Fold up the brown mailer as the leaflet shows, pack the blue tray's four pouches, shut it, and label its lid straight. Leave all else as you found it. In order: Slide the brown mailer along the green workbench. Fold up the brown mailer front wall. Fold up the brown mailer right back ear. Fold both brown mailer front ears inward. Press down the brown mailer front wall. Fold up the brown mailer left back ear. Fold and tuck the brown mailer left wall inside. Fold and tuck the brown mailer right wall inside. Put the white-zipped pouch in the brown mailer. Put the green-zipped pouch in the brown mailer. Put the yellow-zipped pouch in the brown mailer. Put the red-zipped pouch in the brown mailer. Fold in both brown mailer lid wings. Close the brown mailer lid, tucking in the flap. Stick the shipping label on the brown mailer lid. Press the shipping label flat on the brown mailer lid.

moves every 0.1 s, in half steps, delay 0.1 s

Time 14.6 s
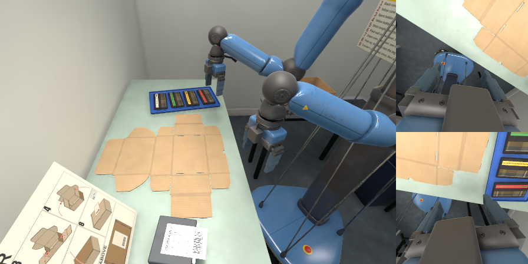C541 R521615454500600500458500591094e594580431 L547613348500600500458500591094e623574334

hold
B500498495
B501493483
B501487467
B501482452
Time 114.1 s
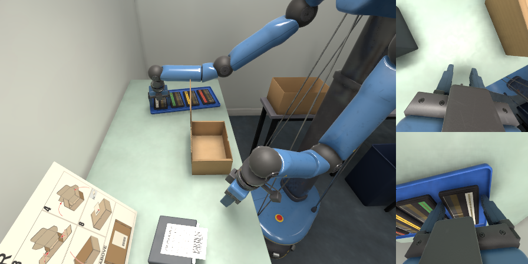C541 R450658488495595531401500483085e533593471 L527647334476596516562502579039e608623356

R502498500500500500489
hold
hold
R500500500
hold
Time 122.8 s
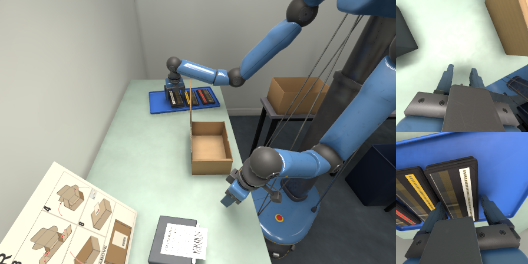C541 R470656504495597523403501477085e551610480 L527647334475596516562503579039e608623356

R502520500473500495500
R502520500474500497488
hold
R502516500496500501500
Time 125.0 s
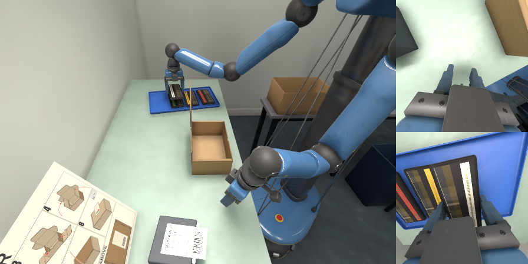C541 R470646504500600500403500478078e546606486 L527647334476596516562502579039e608623356

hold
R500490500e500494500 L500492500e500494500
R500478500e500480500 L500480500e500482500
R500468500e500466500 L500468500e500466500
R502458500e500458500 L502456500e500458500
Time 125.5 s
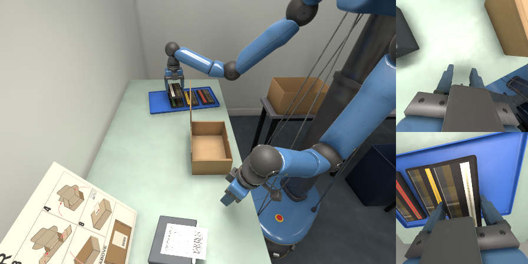C541 R470644504500600500403500478078e546604486 L527645334476596516562502579039e607621356

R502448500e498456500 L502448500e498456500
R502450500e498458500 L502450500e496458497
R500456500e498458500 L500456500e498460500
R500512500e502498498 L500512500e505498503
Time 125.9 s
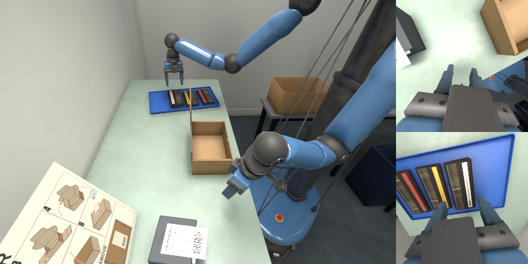C541 R471633504500600500403500478072e546594486 L527634334476596516562502579039e607612356

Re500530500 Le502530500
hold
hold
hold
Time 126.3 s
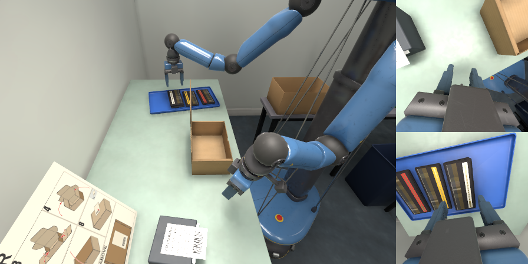C541 R470635504500600500403500478072e546596486 L527636334476596516562502579039e607613356

R502520498500500500517
R500540498
R499558496500502500500
R499566496
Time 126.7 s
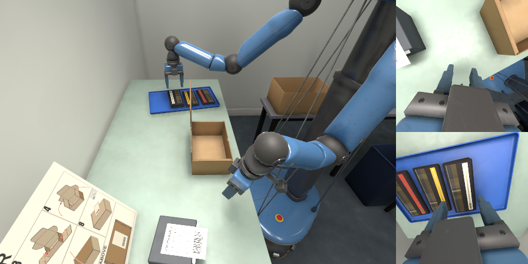C541 R471639504500600500403500478077e547596486 L527636334475596516562503579039e607613356

R500560498
R500546498
R502534500
R502524500
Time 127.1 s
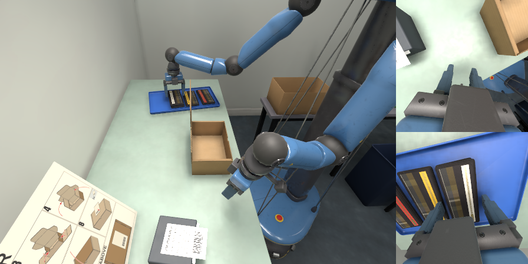C541 R470652503500600500402500479089e548598485 L527636334476596516562502579039e607613356

R500512500
hold
hold
R500498500500500500483
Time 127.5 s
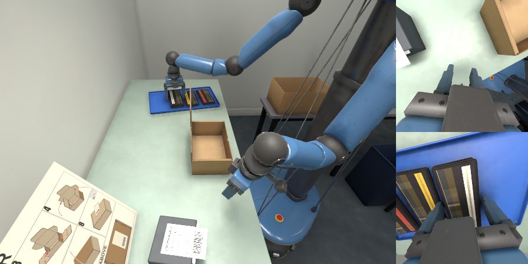C541 R470656503500600500402500479089e548598485 L527636334476596516562502579039e607613356

hold
hold
hold
hold
hold
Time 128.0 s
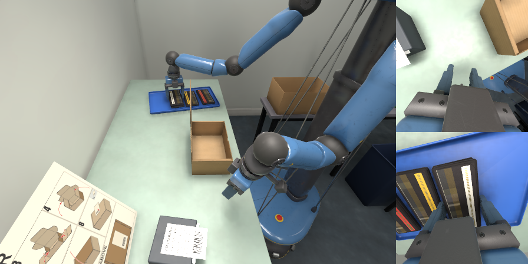C541 R470656503500600500402500479078e548598485 L527636334476596516562502579039e607613356

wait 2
R502500500500500500492
hold
R500498500
R500488500
R500474500
R500460500
